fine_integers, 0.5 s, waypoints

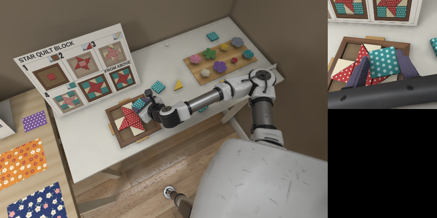R 437 465 69, 30 70 -65, 92 -39 0, 53. Base. Camera 143 273 814, 38 10 -92, 32 -95 3
43704,46534,6879,-20827,-13776,-9669,5278,0,0,0

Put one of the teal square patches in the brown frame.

38282,55103,6086,-23519,-10467,-11091,4299,-5,-2,2
